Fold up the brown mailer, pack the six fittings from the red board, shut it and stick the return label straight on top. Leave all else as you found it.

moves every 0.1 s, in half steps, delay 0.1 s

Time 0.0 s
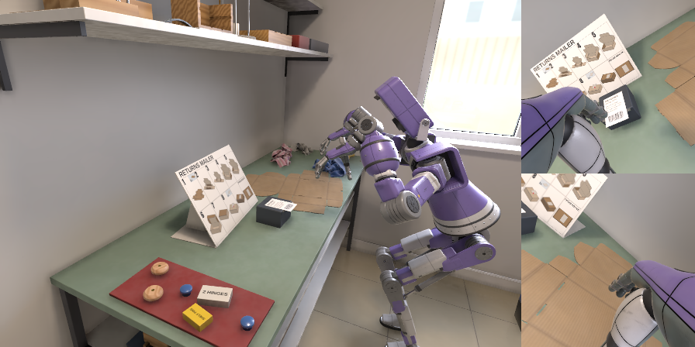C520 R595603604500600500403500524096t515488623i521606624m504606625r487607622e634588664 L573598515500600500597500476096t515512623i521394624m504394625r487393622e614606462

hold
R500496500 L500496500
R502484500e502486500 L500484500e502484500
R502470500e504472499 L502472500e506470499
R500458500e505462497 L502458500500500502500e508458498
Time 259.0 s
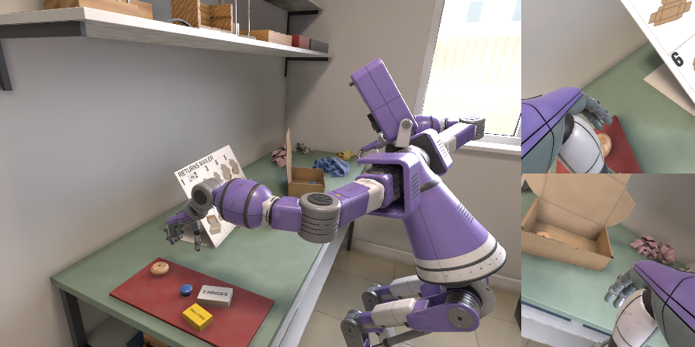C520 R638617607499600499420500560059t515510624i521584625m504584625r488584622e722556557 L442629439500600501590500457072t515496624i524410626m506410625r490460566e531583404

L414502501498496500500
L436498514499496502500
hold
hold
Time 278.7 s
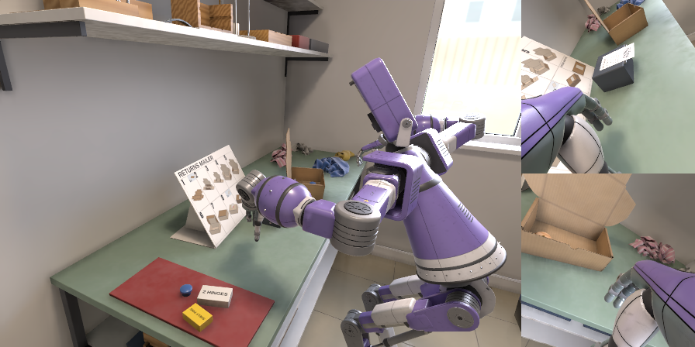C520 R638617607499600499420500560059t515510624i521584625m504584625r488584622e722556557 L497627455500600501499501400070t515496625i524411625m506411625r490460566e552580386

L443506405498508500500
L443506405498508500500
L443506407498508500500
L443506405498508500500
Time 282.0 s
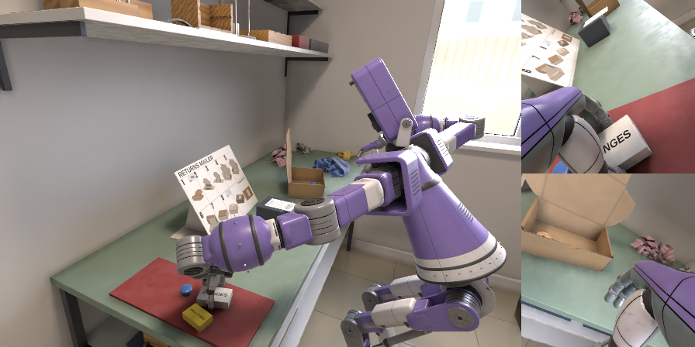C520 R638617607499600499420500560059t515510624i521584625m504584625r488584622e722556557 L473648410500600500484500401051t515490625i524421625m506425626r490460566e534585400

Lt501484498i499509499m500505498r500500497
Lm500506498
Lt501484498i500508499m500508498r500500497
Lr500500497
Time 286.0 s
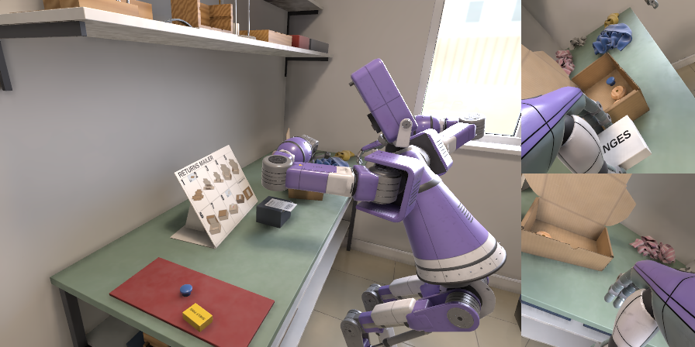C520 R638617607499600499420500560059t515510624i521584625m504584625r488584622e722556557 L557622562500600499484499401047t515487624i524425626m506425625r489457555e516579473

L506498612
L503496615
L503498615
L502496613
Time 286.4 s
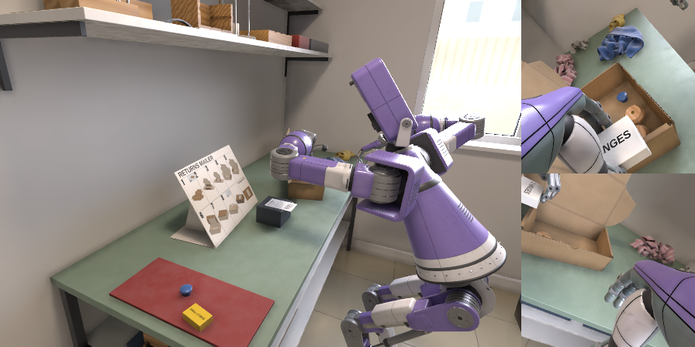C520 R638617607499600499420500560059t515510624i521584625m504584625r488584622e722555557 L558621586500600499484499401047t515487624i524425626m506425625r489457555e525579494

L504496613
L502498611
L501502603
L498508589
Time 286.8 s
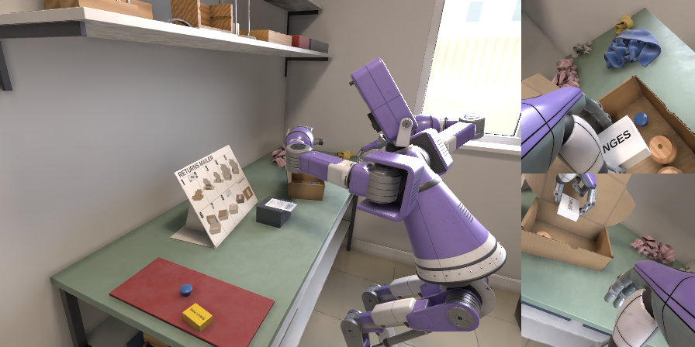C520 R638617607499600499420500560059t515510624i521584625m504584625r488584622e722555557 L559621607500600499484499401047t515487624i524425626m506425625r489457555e537580509

L498524575504498501500
L497562552507498502500
L494592533509498504500
L490602517509496504500e511552501
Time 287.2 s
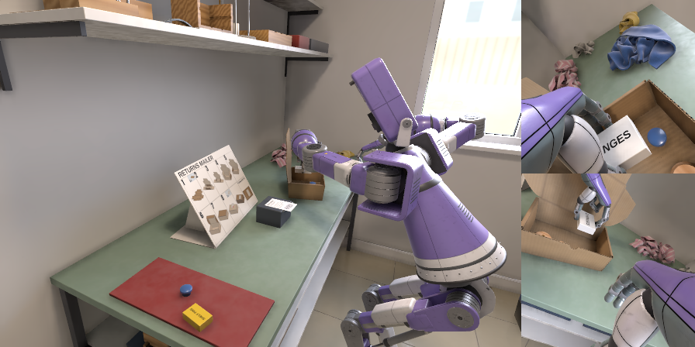C520 R638617607499600499420500560059t515510624i521584625m504584625r488584622e722555557 L560630621500600501485501401047t515487624i524425626m506425625r489457555e555583522

L491592506509496504500e499548496
L494572501507498502500e496538493
L498548500
L498524500502500501500
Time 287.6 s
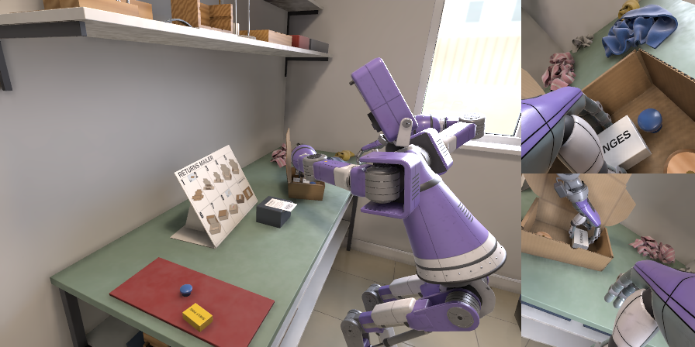C520 R638617607499600499420500560059t515510624i521584625m504584625r488584622e722556557 L559649623498600506487506401047t515487624i524425626m506425625r489457555e557594522

hold
hold
Lt500487499i500507499m499506499
Lt500494500i500503500m500503500
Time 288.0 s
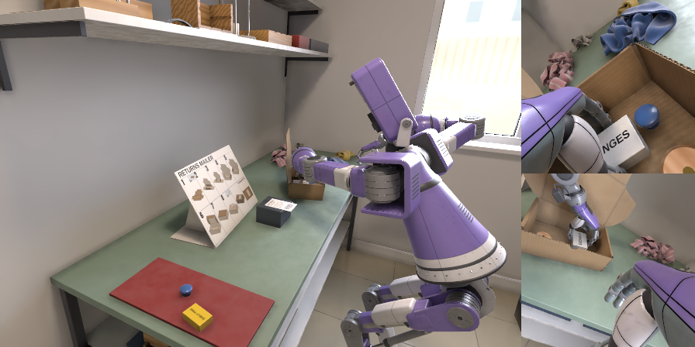C520 R638617607499600499420500560059t515510624i521584625m504584625r488584622e722556557 L559649623497600507487507401047t515487624i524425626m506425625r489457555e556595522

Lt500501500i500499500m500499500
Lt500501500
Lt500502500i500498500m500498500
Lt500502500i500498500m500498500
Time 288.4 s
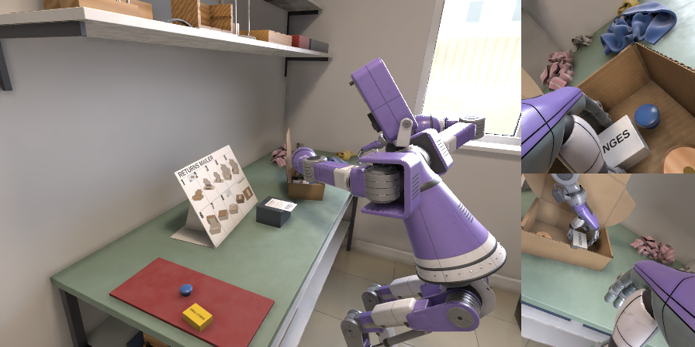C520 R638617607499600499420500560059t515510624i521584625m504584625r488584622e722556557 L559649623497600507487507401051t515489625i524423626m506423626r489457555e556595522

Lt500504500i500495500m500495500r500500501
Lt500503500i500494500m500494500r500502505
Lt500499500r500501505
Lr501501505
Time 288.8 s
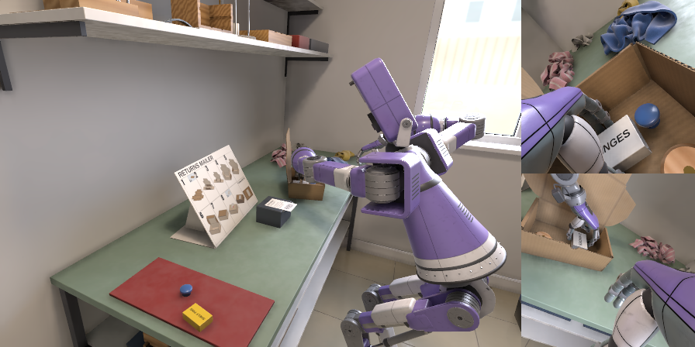C520 R638617607499600499420500560059t515510624i521584625m504584625r488584622e722556557 L559649623497600507487507401059t515492625i524418626m507418626r489458558e556595522

L500498500r501501505
L500464500r500501505
L500418498t500498500i500501500m500501500r500501504
L499394488500498500500t500496500m500502500
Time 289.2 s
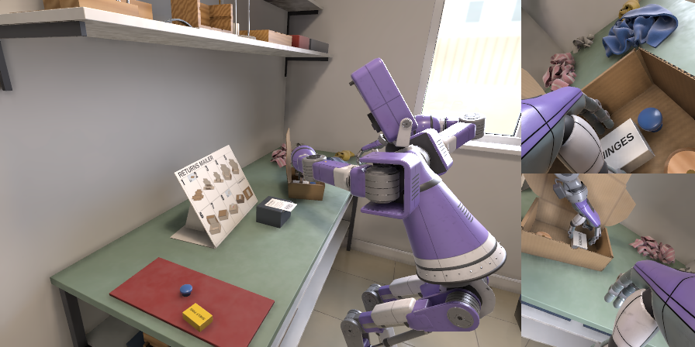C520 R638617607499600499420500560059t515510624i521584625m504584625r488584622e722556557 L559641623497600507487507401058t515490625i524417626m507417626r490459565e554591521

L499398473500496500500t500499500m500501500e450440474
L496430445500494498500
L497462416498490499500
L497484398498488499500
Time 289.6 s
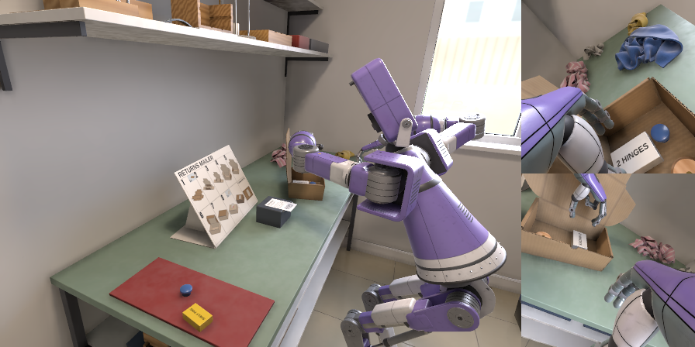C520 R638617607499600499420500560059t515510624i521584625m504584625r488584622e722556557 L558625612497600507492507401056t515488625i524418626m506418626r490460566e540581512

L497490391498488499500
L497496389498488499500
L497496389497486497500e443486415
L496496387497486497500e452486417
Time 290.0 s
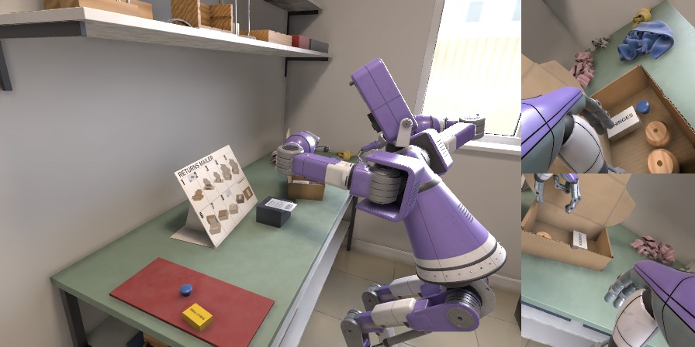C520 R638617607499600499420500560059t515510624i521584625m504584625r488584622e722556557 L558623588497600507501507400056t515489625i524418626m506418626r490460566e525578493

L496496387498486499500e461488419
L494496388498486499500
L494496388498488499500
L485498392496488499500
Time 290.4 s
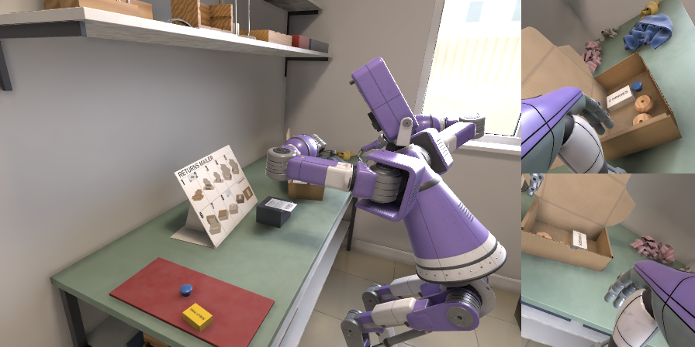C520 R638617607499600499420500560059t515510624i521584625m504584625r488584622e722555557 L557622567497600507511507401056t515489625i524418626m506418626r490460566e518576480

L471500396496486499500e480496404
L454502400498486499500e484500390
L441504406498486499500e494504386
L436506409497486497500e503508384
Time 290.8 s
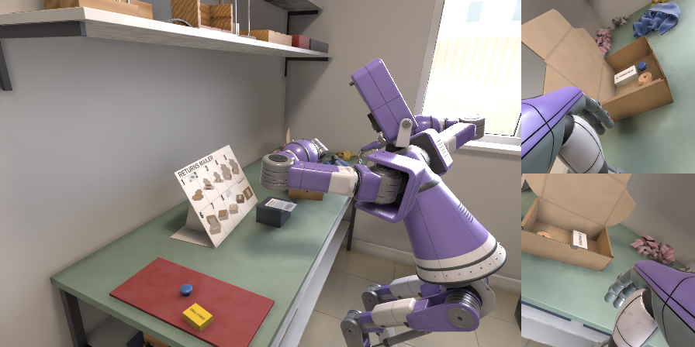C520 R638617607499600499420500560059t515510624i521584625m504584625r488584622e722556557 L548622543497600505522506403056t515489625i524418626m506418626r490460566e514577452

L432506412498488499500e513506381
L432508412498488499500e524506382
Re500500500 L432504410498486499500e532508384
L432506410498486499500e540508391
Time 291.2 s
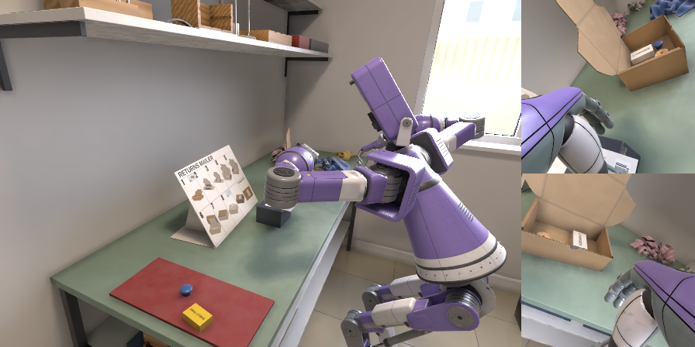C520 R638617607499600499420500560059t515510624i521584625m504584625r488584622e722555557 L533623524498600504531505405056t515489625i524418626m506418626r490460566e519578426

L435506414498486499500
L433502414498486500500
L432506410498486500500
L432506410498486500500
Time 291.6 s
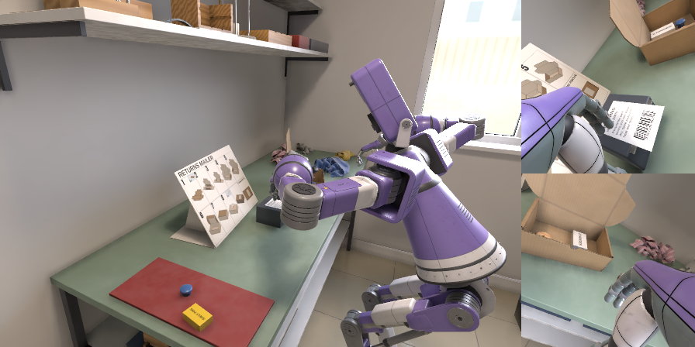C520 R638617607499600499420500560059t515510624i521584625m504584625r488584622e722556557 L521624507498600503540504408056t515489625i524418626m506418626r490460566e526580410

L432506410498486499500
L432506412498486499500
L432504410500486500500
L432504412500486500500
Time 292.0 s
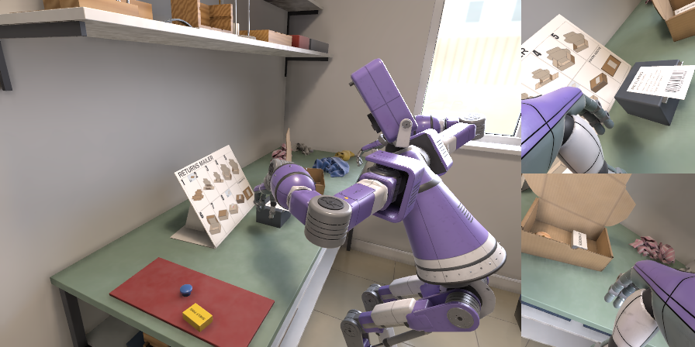C520 R638617607499600499420500560059t515510624i521584625m504584625r488584622e722556557 L505625486498600502550503413056t515489625i524418626m506418626r490460566e542582393

L434506412498486499500
L432506412498486499500
L433504414498488500500e526506481
L432504412498486500500e521510484
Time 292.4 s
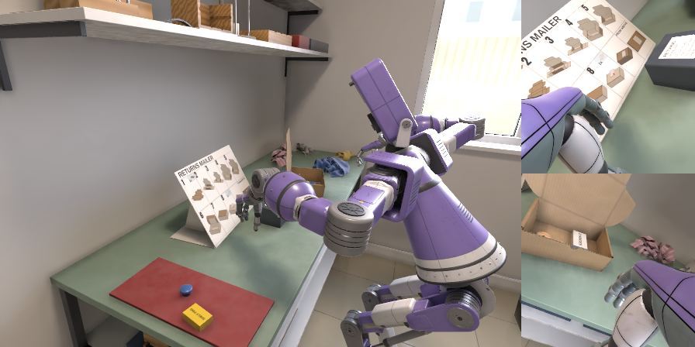C520 R638617607499600499420500560059t515510624i521584625m504584625r488584622e722556557 L490626467499600501558502419056t515489625i524418626m506418626r490460566e550583387

L434504410498486500500e516508490
L435506414498486500500
L432506412498486500500
L432506412500486500500
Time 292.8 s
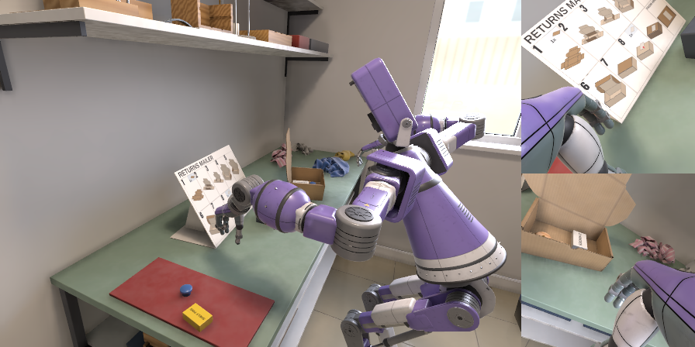C520 R638617607499600499420500560059t515510624i521584625m504584625r488584622e722556557 L478627450499600501565501424056t515489625i524418626m506418626r490460566e552583386

L432506410500486498500
L435504414498486499500
L432504412498486500500
L432504412498486500500
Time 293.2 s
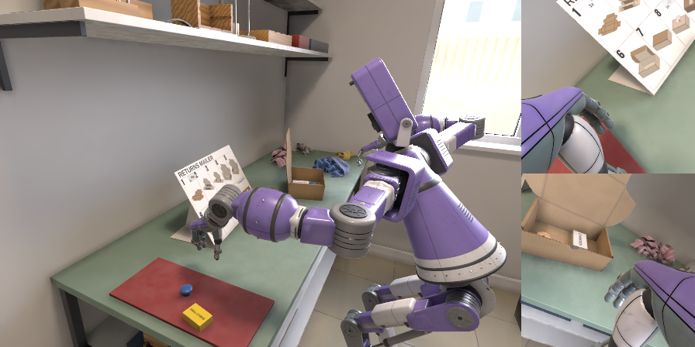C520 R638617607499600499420500560059t515510624i521584625m504584625r488584622e722556557 L462629428500600501573500432056t515489625i524418626m506418626r490460566e548583389

L435506414498488500500
L451504436498490500500
L476502471
hold
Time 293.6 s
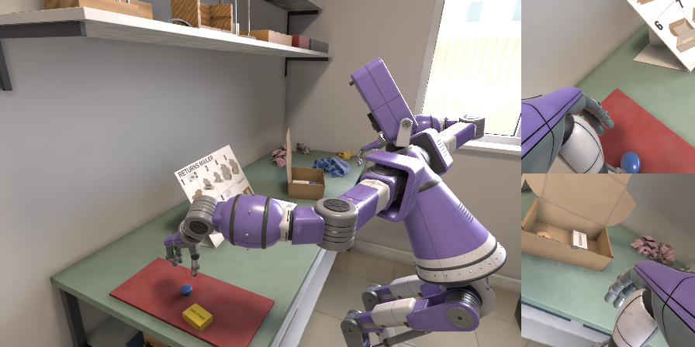C520 R638617607499600499420500560059t515510624i521584625m504584625r488584622e722556557 L452629415501600500578500437056t515489625i524418626m506418626r490460566e542582393

hold
L500544500
L500588500
L500594500
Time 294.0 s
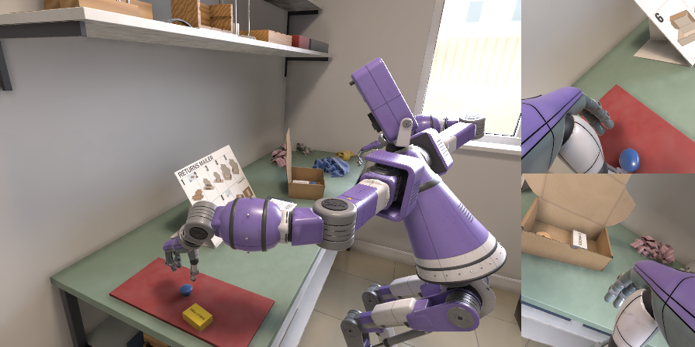C520 R638617607499600499420500560059t515510624i521584625m504584625r488584622e722556557 L452638415500600500578500437056t515489625i524418626m506418626r490460566e542583393

L500574498
L501542498
hold
hold
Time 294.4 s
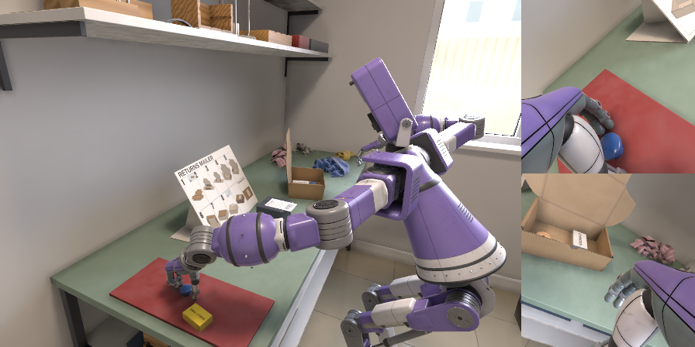C520 R638617607499600499420500560059t515510624i521584625m504584625r488584622e722556557 L452649415500600500578500437056t515489625i524418626m506418626r490460566e540583395

hold
Lt500498500i500502500m500503500
Lt500496500i500504500m500505500
Lt500496500i500505500m500505500
Lt500496500i500505500m500506500
